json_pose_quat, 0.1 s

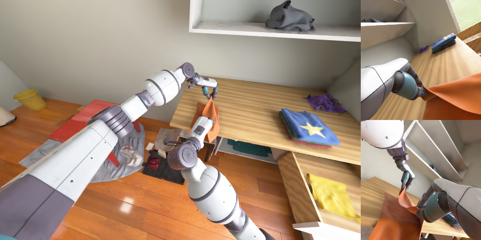R 631 -132 882, 57 -41 -71, 54 -46 70, 0, tips 21 49 153, 31 62 155, 6 60 154. L 879 -203 886, 5 -30 -95, -16 94 -31, 0, tips 24 -51 154, 24 -68 156, 6 -55 152. Base. Head 0 46. Camera 228 0 1353, 69 0 -72, 0 -100 0
{"right": {"position": [0.631, -0.132, 0.882], "rotation": [0.333, 0.834, 0.399, 0.184], "gripper": 0.000, "thumb": [0.021, 0.049, 0.153], "index": [0.031, 0.062, 0.155], "middle": [0.006, 0.060, 0.154]}, "left": {"position": [0.879, -0.203, 0.886], "rotation": [0.014, -0.086, 0.984, -0.156], "gripper": 0.000, "thumb": [0.024, -0.051, 0.154], "index": [0.024, -0.068, 0.156], "middle": [0.006, -0.055, 0.152]}, "base": [0.000, 0.000, 0.000], "head": [0.000, 0.804]}

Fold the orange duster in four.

{"right": {"position": [0.635, -0.118, 0.873], "rotation": [0.349, 0.831, 0.391, 0.184], "thumb": [0.025, 0.079, 0.140], "index": [0.028, 0.040, 0.145], "middle": [0.007, 0.051, 0.150]}, "left": {"position": [0.884, -0.188, 0.877], "rotation": [0.011, -0.073, 0.984, -0.162], "thumb": [0.025, -0.083, 0.140], "index": [0.029, -0.044, 0.146], "middle": [0.007, -0.051, 0.149]}, "head": [0.001, 0.804]}
